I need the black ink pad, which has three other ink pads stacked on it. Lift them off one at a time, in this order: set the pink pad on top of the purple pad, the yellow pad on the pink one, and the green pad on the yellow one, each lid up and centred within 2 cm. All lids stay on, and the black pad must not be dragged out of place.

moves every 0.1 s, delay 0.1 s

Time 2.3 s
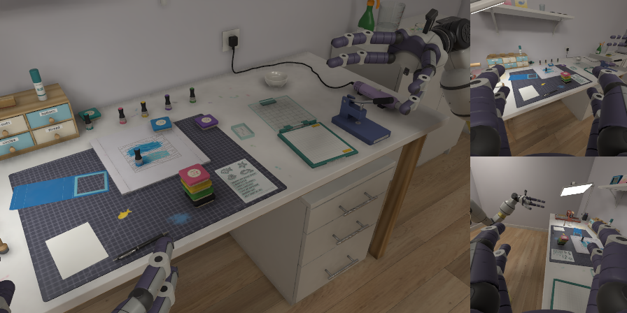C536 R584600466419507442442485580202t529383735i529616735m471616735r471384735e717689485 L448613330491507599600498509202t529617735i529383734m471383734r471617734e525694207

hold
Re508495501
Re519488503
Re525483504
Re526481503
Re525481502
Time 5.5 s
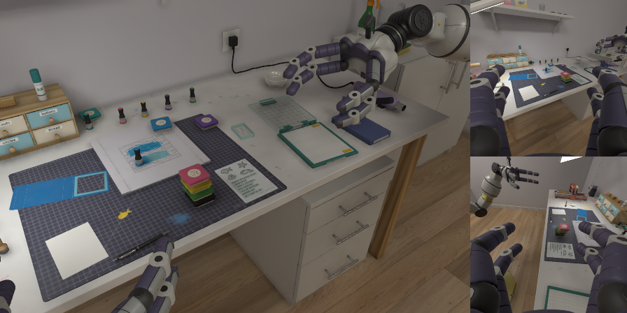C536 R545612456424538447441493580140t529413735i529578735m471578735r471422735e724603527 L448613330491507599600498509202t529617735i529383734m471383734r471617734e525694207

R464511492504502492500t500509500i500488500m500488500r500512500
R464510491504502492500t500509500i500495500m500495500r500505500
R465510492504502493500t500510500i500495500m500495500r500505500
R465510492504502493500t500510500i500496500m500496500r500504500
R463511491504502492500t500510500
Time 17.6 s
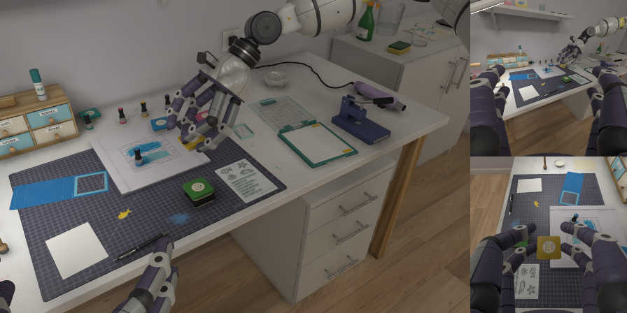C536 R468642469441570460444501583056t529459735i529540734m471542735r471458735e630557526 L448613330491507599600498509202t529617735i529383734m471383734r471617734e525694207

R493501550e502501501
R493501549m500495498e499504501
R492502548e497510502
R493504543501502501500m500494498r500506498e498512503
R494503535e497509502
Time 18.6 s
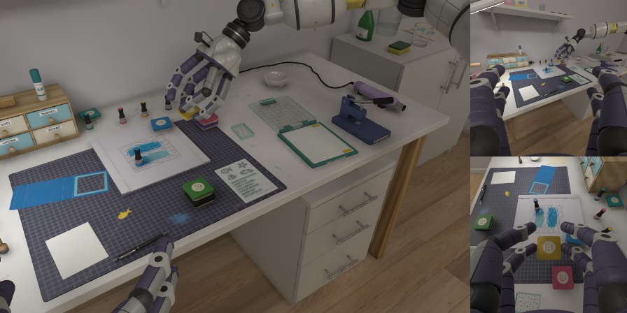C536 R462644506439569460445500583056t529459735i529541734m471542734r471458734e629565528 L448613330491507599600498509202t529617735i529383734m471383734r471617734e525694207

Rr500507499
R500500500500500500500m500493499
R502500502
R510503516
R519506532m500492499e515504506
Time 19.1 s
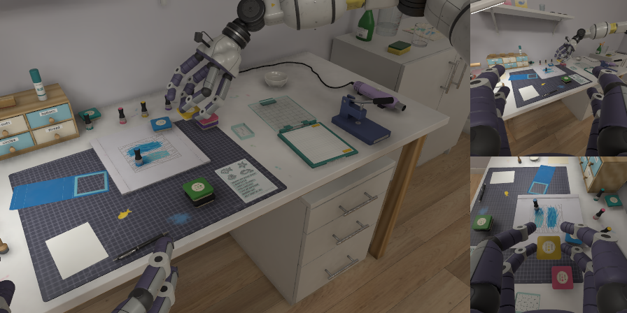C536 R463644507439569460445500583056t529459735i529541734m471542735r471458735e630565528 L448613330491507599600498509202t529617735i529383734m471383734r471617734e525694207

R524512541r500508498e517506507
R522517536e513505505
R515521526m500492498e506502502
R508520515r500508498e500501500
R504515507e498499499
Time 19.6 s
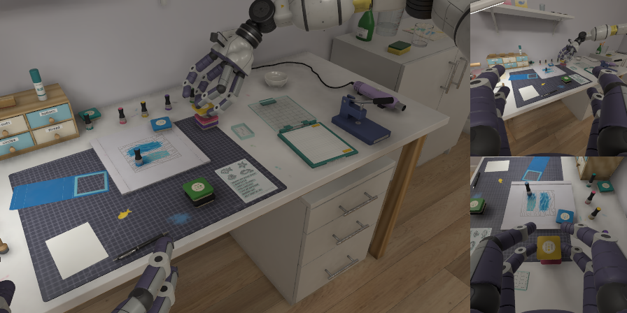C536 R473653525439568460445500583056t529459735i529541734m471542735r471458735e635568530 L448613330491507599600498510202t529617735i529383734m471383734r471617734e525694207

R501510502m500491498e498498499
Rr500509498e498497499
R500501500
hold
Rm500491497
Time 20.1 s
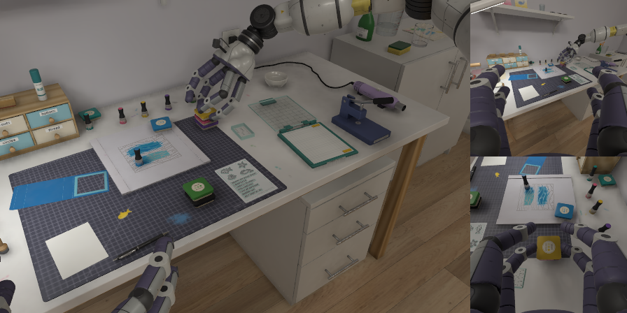C536 R474656526439569460445500584056t529459735i529541734m471542735r471458735e635567530 L448613330491507599600498509202t529617735i529383734m471383734r471617734e525694207

Rt500494500i500506500m500497498r500503499
R500499500t500482500i500518500m500511498r500489499
R500497500t500476500i500525500m500524499r500476499
R500490498m500526499r500474499
R500482495t500491500m500516501r500484500
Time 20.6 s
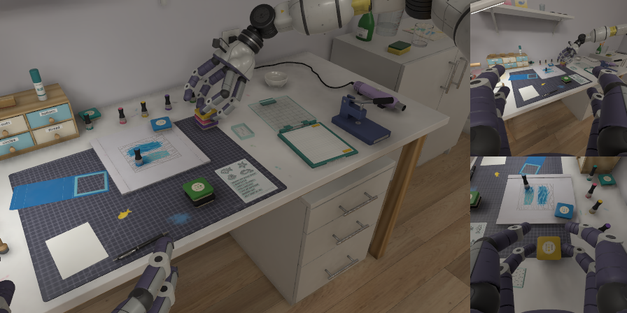C536 R474654525439569460445500584102t529436735i529563735m471562733r471438734e635566530 L448613330491507599600498509202t529617735i529383734m471383734r471617734e525694207

R500474486r500495501
R500472474m500500501
R501479460
R501488450
R501496447
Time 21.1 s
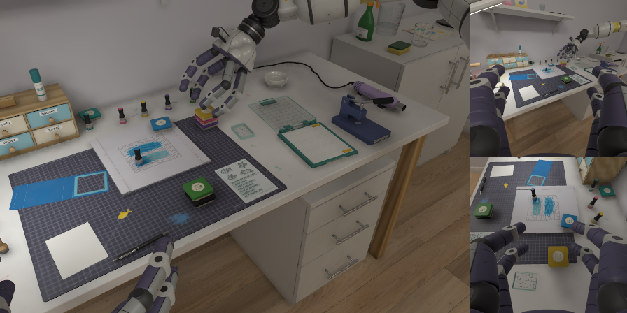C536 R474643512439569461446499584107t529434735i529566735m471567734r471433735e639556528 L448613330491507599600498509202t529617735i529383734m471383734r471617734e525694207

R501499445500499499500
R501500445
R501499445
R501500446
R501500446499499499500
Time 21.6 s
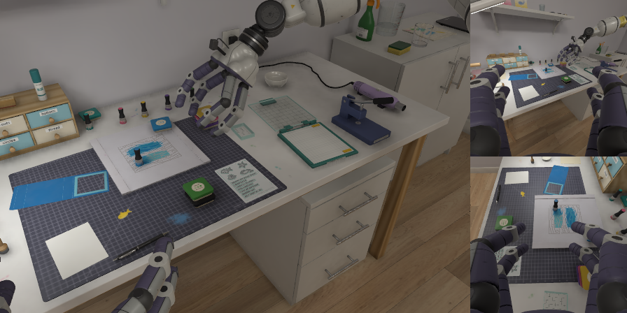C536 R475642482439569462446499584107t529433735i529566735m471567734r471433735e636544523 L448613330491507599600498509202t529617735i529383734m471383734r471617734e525694207

R501501446
R501502445
R501507447e479476478
R501510447e476477476
R501512454500499499500e477484480
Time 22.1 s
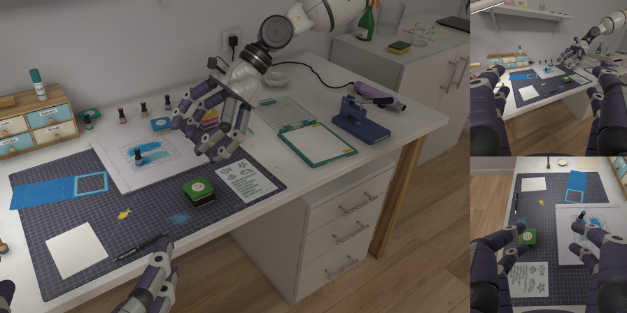C536 R475645449440570461446500584107t529433735i529566735m471567734r471433735e626530511 L448613330491507599600498509202t529617735i529383734m471383734r471617734e525694207

R501512463e482495488
R500510474e489506498
R500508482e494511504
R500503492e499510507
Re501507506
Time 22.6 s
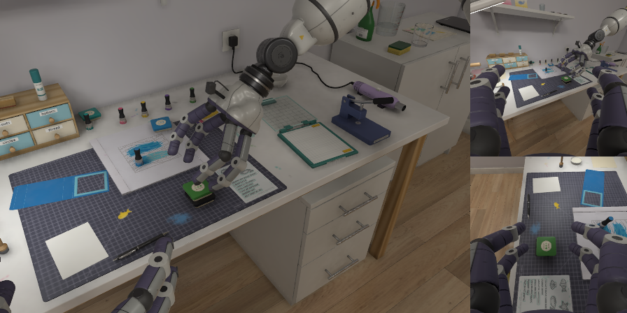C536 R475649436440570461446500584107t529433735i529566735m471567734r471433735e619529507 L448613330491507599600498509202t529617735i529383734m471383734r471617734e525694207

hold
hold
hold
hold
R497509497t500512500i500488500m500488500r500512500e495509503
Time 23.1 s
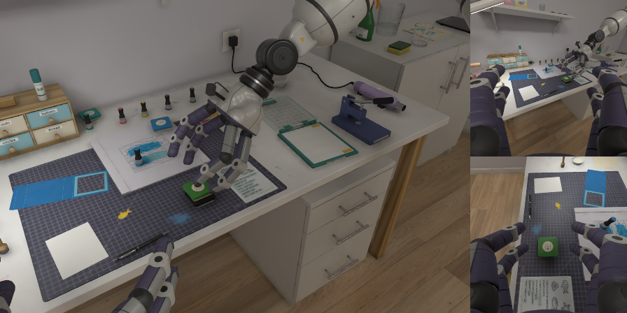C536 R476650436440570461445500584107t529433735i529566735m471567734r471433735e619530508 L448613330491507599600498509202t529617735i529383734m471383734r471617734e525694207

R495519495e489516505
R495523495t500512500i500488500m500488500r500512500e488518505
R497519497t500512500i500488500m500488500r500512500e492515505
R500514499t500512500i500488500m500488500r500512500e495511504
R500508500t500506500i500489500m500488500r500512500e498506502
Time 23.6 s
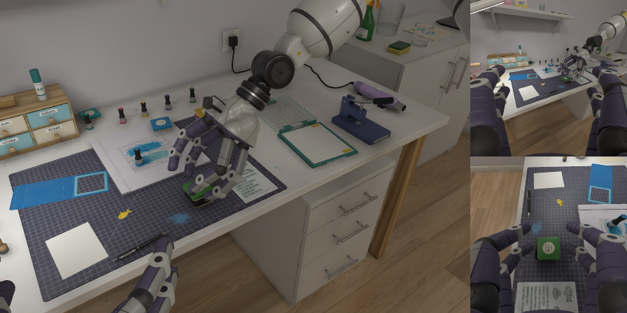C536 R474659434441570461445500584069t529454735i529548735m471548735r471452735e615538510 L448613330491507599600498509202t529617735i529383734m471383734r471617734e525694207

R500504499t500504499i500495499m500495499r500505499e499503501
Rt500504500i500496500m500496500r500504500
Rt500504499i500496499m500496499r500504499
Rt500506499i500492498m500491498r500510498
R500499500t500508498i500488497m500487497r500514496
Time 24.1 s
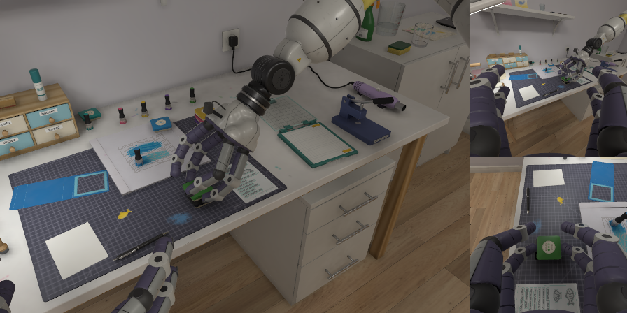C536 R474660434440570461445500584055t529460734i529540734m471543734r471458735e614539510 L448613330491507599600498509202t529617735i529383734m471383734r471617734e525694207

R500491501t500506498i500491498r500513497
R500480501t500496501i500506502m500498500r500501500
R499468505m500498501
R498463513
R496465527r500502500
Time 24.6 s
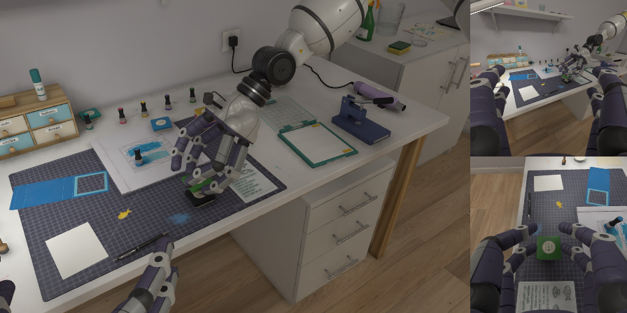C536 R474650436440570461445500584053t529460734i529539734m471543735r471458735e620537513 L448613330491507599600498509202t529617735i529383734m471383734r471617734e525694207

R494472541
R492485551m500496499r500503500
R492495555499499501500
R492500555
R491501556m500496499r500504499
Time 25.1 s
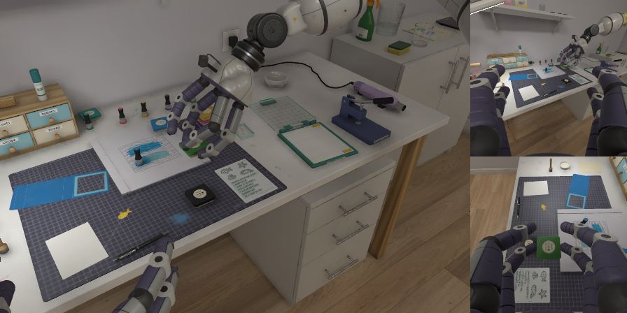C536 R470640460441570460444500583055t529460734i529540734m471542735r471457735e630552524 L448613330491507599600498509202t529617735i529383734m471383734r471617734e525694207

R491501555r500505499e506514507
R492502555m500495499e502503502
R492501555500502501500r500505499e500503501
R491502555e498509502
R492504548501501501500m500495498r500506498e497513503
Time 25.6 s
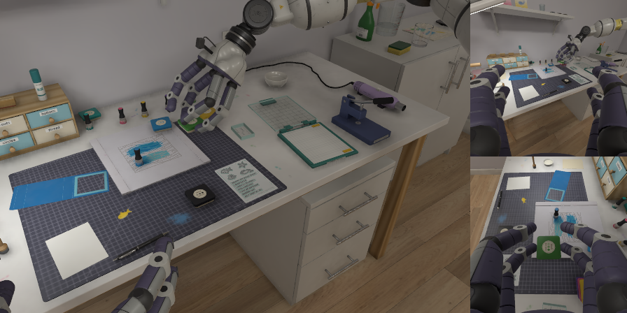C536 R465641493440569459444501583055t529460734i529540734m471542735r471457735e631560527 L448613330491507599600498509202t529617735i529383734m471383734r471617734e525694207

R493503539
R496502528m500494498
R497501519r500506499
R498502509
Rr500507499
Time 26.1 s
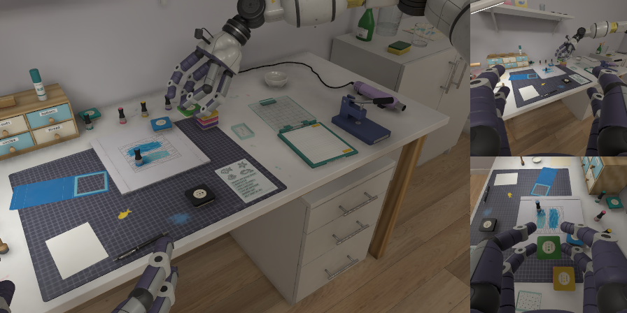C536 R463642507440569459444500583055t529460734i529540734m471542734r471458735e629564528 L448613330491507599600498509202t529617735i529383734m471383734r471617734e525694207

hold
Rm500493499
hold
R502500503
R509502515500501500500e507495501
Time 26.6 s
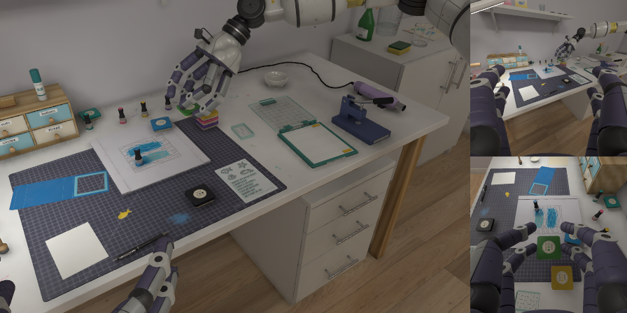C536 R463642507440569460445500583055t529460734i529540734m471542735r471458735e629564528 L448613330491507599600498509202t529617735i529383734m471383734r471617734e525694207

R518505529m500492499r500508499e514498504
R522509537500501500500e518505507
R522513537e517509507
R516516527r500508498e511506504
R510516516e504501501
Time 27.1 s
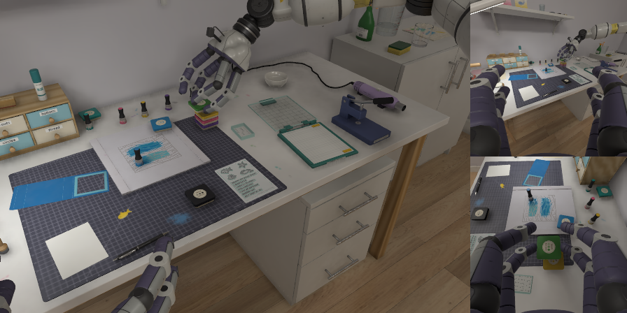C536 R472646523439569461446500584055t529460734i529541734m471542735r471458735e637566530 L448613330491507599600498509202t529617735i529383734m471383734r471617734e525694207

R504512507500501500500e500499500
R502508503r500508498
Rm500491498
R500500500
Rr500509497
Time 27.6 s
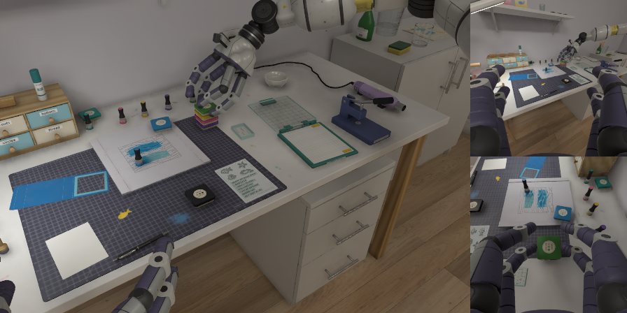C536 R474651526438569461447500584055t529460734i529540734m471542735r471459735e637566531 L448613330491507599600498509202t529617735i529383734m471383734r471617734e525694207

hold
Rt500494500i500506500m500497498r500502498
R500499500t500482500i500518500m500511498r500488499
R500497500t500475500i500525500m500523498r500476499
R501490500m500526499r500474499
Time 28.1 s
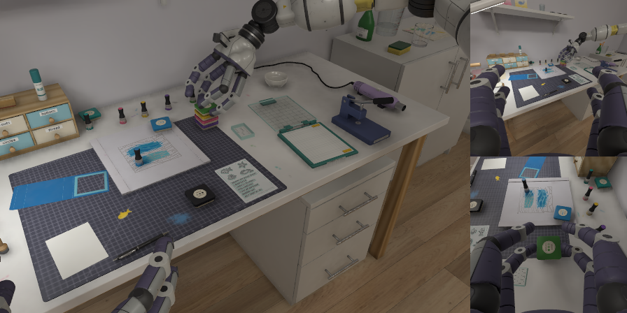C536 R474651526439569461447500585079t529447734i529551735m471547734r471453734e637566530 L448613330491507599600498509202t529617735i529383734m471383734r471617734e525694207

R503482502m500516501r500484501
R508472505m500506501r500495501
R516467510
R527467517
R534473521
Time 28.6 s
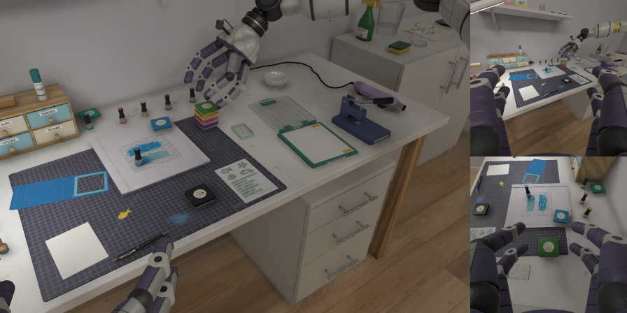C536 R479638529438569462447499585107t529433734i529566734m471567734r471433734e645560531 L448613330491507599600498509202t529617735i529383734m471383734r471617734e525694207

R535482522
R532490519
R523495514
R515497510
R507499505
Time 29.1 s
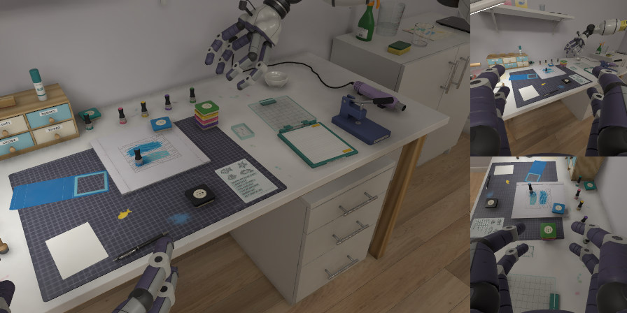C536 R495630539438568462447499585107t529433734i529566734m471567734r471433734e659560533 L448613330491507599600498509202t529617735i529383734m471383734r471617734e525694207

R502500502
hold
hold
hold
hold
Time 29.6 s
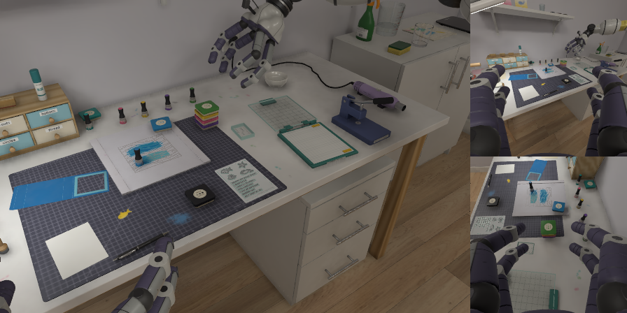C536 R496630540438569461447500585107t529433734i529566734m471567734r471433734e658560533 L448613330491507599600498509202t529617735i529383734m471383734r471617734e525694207

hold
hold
hold
hold
hold
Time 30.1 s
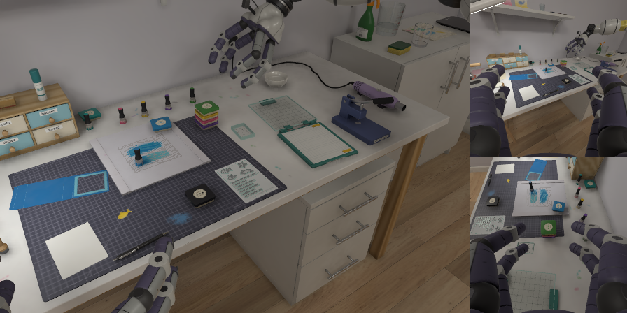C536 R496630540439569461447500585107t529433734i529566734m471567734r471433734e658560533 L448613330491507599600498509202t529617735i529383734m471383734r471617734e525694207

hold
hold
hold
hold
hold
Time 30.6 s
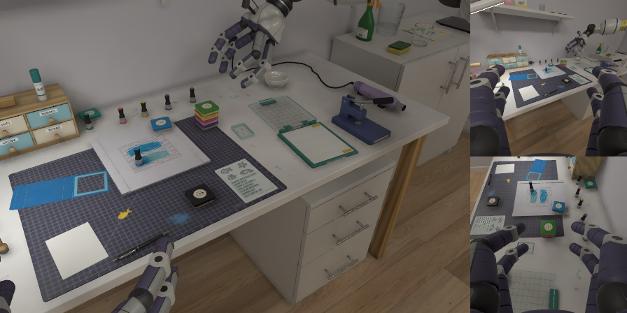C536 R496630540439569461447500585107t529433734i529566734m471567734r471433734e658560533 L448613330491507599600498509202t529617735i529383734m471383734r471617734e525694207

done
